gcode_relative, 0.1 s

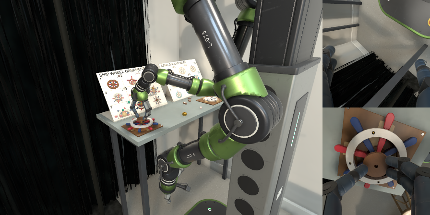R 449 104 864, 0 0 -100, -93 -38 0, 29, tips 0 -22 144, 12 23 146, -12 23 146. L 177 138 618, 34 -60 -72, -17 71 -68, 126, tips 0 75 145, 12 -74 147, -12 -74 147. Base. Camera -269 586 1225, 71 -62 -35, -67 -74 -4

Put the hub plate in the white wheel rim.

T1 G91 G1 X0.0 Y0.0 Z0.0 A0.0 B0.0 C0.0 S13.7
